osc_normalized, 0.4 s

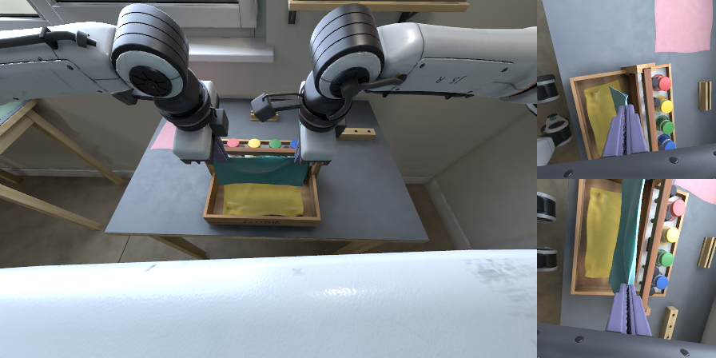R 407 -87 206, 28 -1 -96, 96 -5 28, 2. L 415 101 205, 27 -2 -96, 96 -5 27, 2. Base. Head -2 58. Camera 139 -2 542, 53 -2 -85, -3 -100 0

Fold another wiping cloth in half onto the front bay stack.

[0.063, -0.006, -0.123, -0.019, -0.205, -0.013, 0.94, 0.074, -0.002, -0.119, -0.005, -0.207, -0.007, 0.94, 0.000, 0.000, 0.000, 0.000, 0.000]
